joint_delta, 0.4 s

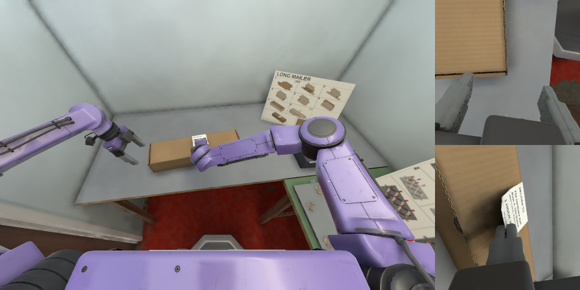R joints 94 8 65 100 -124 -78 35, 544 79 131, 75 16 -64, 62 13 77, 0. L joints 127 75 46 106 -42 -86 -43, 467 335 181, 0 -31 -95, -100 1 -1, 80. Torso joints 778. Base. Head 0 53. Camera 124 1 686, 60 0 -80, 0 -100 0

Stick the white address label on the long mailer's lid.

R467493475500426482555499 L502500501500502497502500 T498
